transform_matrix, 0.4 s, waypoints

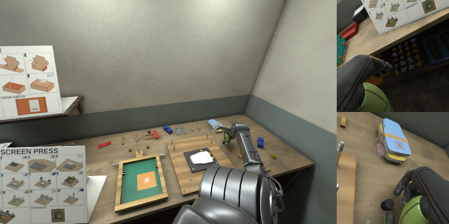R 114 -782 819, 1 0 -100, 34 -94 0, 18, tips 17 24 106, 17 69 107, 6 44 74, -10 40 66, -22 39 60. L 329 357 970, 0 -1 -100, -91 42 0, 96, tips 15 12 123, 21 -106 124, 4 -106 125, -13 -107 122, -28 -104 102. Base. Head -54 31. Camera 71 -74 1419, 50 -69 -52, -81 -58 0
right matrix: 0.942 0.336 0.005 0.114 0.336 -0.942 0.004 -0.782 0.006 -0.002 -1.000 0.819; gripper: 0.018; thumb: 0.017 0.024 0.106; index: 0.017 0.069 0.107; middle: 0.006 0.044 0.074; ring: -0.010 0.040 0.066; little: -0.022 0.039 0.060
left matrix: -0.420 -0.908 -0.004 0.329 -0.908 0.420 -0.005 0.357 0.006 0.001 -1.000 0.970; gripper: 0.096; thumb: 0.015 0.012 0.123; index: 0.021 -0.106 0.124; middle: 0.004 -0.106 0.125; ring: -0.013 -0.107 0.122; little: -0.028 -0.104 0.102
base: 0.000 0.000 0.000
head: -0.949 0.549

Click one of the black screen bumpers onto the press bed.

right matrix: 0.941 0.337 0.005 0.115 0.337 -0.941 0.008 -0.781 0.007 -0.006 -1.000 0.803; thumb: 0.017 0.023 0.106; index: 0.016 0.069 0.107; middle: 0.006 0.044 0.073; ring: -0.010 0.040 0.065; little: -0.021 0.039 0.060
left matrix: -0.420 -0.908 -0.004 0.329 -0.908 0.420 -0.006 0.357 0.007 0.002 -1.000 0.970
base: 0.000 0.000 0.001
